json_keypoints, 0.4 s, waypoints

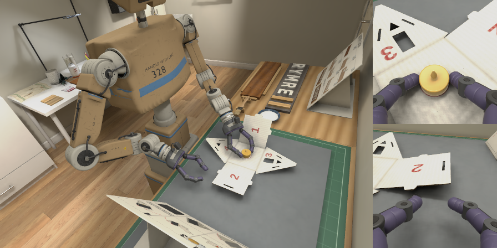R 385 -270 893, 92 9 -38, 9 -100 0, 32, tips 0 -24 146, 0 24 147. L 488 -82 871, 67 -46 -59, -57 -82 0, 36, tips 0 26 146, 0 -27 146. Base. Camera 677 -685 1529, -49 62 -61, 84 52 -14
{"right": {"points": [274.4, -280.0, 938.2, 382.6, -243.9, 892.8, 387.4, -295.5, 892.8], "thumb": [0.0, -24.1, 145.7], "index": [0.0, 24.2, 146.5]}, "left": {"points": [408.3, -26.4, 941.7, 472.3, -104.6, 871.2, 504.0, -58.7, 871.2], "thumb": [0.0, 25.7, 145.9], "index": [0.0, -26.7, 146.4]}, "base": [0.0, 0.0, 0.000]}

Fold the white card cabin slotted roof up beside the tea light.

{"right": {"points": [293.4, -285.3, 925.9, 402.3, -257.2, 880.4, 405.7, -292.6, 880.5], "thumb": [0.0, -16.6, 145.7], "index": [0.0, 15.0, 146.5]}, "left": {"points": [407.5, -26.6, 942.2, 476.7, -97.3, 871.7, 498.1, -66.4, 871.7], "thumb": [0.0, 17.9, 143.2], "index": [0.0, -13.7, 142.8]}, "base": [0.0, -0.1, 0.000]}
